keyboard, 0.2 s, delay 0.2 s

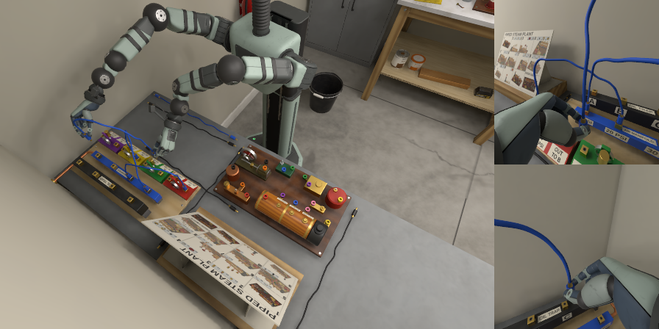R -592 701 562, 13 66 -74, -98 -1 -18, 2, tips 13 30 105, 13 52 105, 5 38 53, -9 36 47. L -392 824 556, -72 66 -21, -30 -1 96, 2, tips 13 -29 104, 13 -50 106, 5 -37 53, -9 -36 47. Base. Camera 994, -4 86 52, 100 5 0

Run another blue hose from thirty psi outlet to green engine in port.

R> a1 f39 s1 x2 L> a3 f12 s5 x2
